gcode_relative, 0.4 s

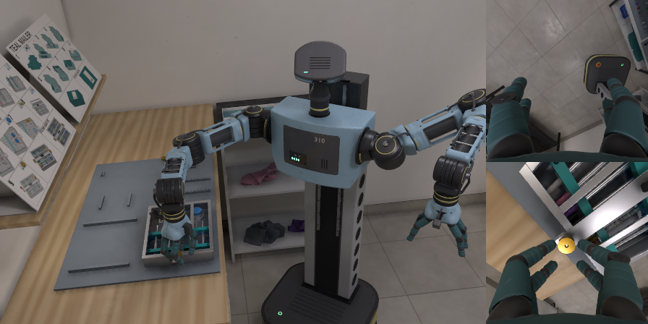R 593 -179 69, 0 0 -100, -100 0 0, 30, tips 18 -23 131, 19 23 131, -19 23 131, -19 -23 131. L 252 442 110, 0 0 -100, 0 -100 0, 112, tips 19 66 131, 19 -66 131, -19 -66 131, -19 66 131. Base. Camera 1334 570 980, -71 -49 -51, -53 84 -6

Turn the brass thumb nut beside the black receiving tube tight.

T1 G91 G1 X-3.5 Y-0.9 Z-0.1 A-0.1 B0.0 C11.8 S18.5
T1 M100 (thumb) 0.0 4.7 0.2
T1 M100 (index) 0.0 -7.8 0.1
T1 M100 (middle) 0.0 -7.7 -0.1
T1 M100 (ring) 0.0 5.6 -0.2
